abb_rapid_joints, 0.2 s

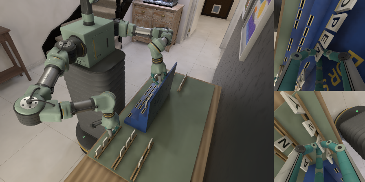R joints 79 68 -95 124 -133 93 92, 389 -328 65, 6 0 -100, -49 87 -3, 2, tips 0 -7 146, 11 7 146, -6 3 146. L joints 88 20 -81 108 -146 122 101, 498 43 195, 24 2 -97, 52 84 15, 21, tips 0 18 146, 16 -9 147, -16 -9 147. Torso joints 371. Base. Camera 704 -700 804, -33 67 -67, 88 48 4
T_ROB_R: MoveAbsJ [78.8,67.6,-95.3,124.5,-133.4,93.1,91.6], vmax, fine, tool0;
T_ROB_R: g_MoveTo 2.0;
T_ROB_R: Set_thumb [0.0,-7.2,146.1];
T_ROB_R: Set_index [11.3,7.0,146.5];
T_ROB_R: Set_middle [-5.9,2.7,146.0];
T_ROB_L: MoveAbsJ [87.7,20.0,-81.0,107.5,-146.3,122.3,100.6], vmax, fine, tool0;
T_ROB_L: g_MoveTo 20.7;
T_ROB_L: Set_thumb [0.0,18.0,146.4];
T_ROB_L: Set_index [16.3,-9.2,147.0];
T_ROB_L: Set_middle [-15.7,-9.2,146.6];
Set_torso [370.9];
Set_base [0.0,0.0,0.0];

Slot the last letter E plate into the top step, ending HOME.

T_ROB_R: MoveAbsJ [80.2,67.8,-94.8,124.9,-132.6,94.6,90.9], vmax, fine, tool0;
T_ROB_R: g_MoveTo 0.0;
T_ROB_R: Set_thumb [0.0,4.7,139.6];
T_ROB_R: Set_index [-5.8,-3.2,135.6];
T_ROB_R: Set_middle [8.7,-5.3,136.1];
T_ROB_L: MoveAbsJ [88.9,20.0,-80.6,107.4,-145.4,123.1,100.1], vmax, fine, tool0;
T_ROB_L: g_MoveTo 20.5;
T_ROB_L: Set_thumb [0.0,18.3,146.3];
T_ROB_L: Set_index [16.2,-9.0,147.0];
T_ROB_L: Set_middle [-16.1,-8.9,146.7];
Set_base [0.1,-0.1,0.0];
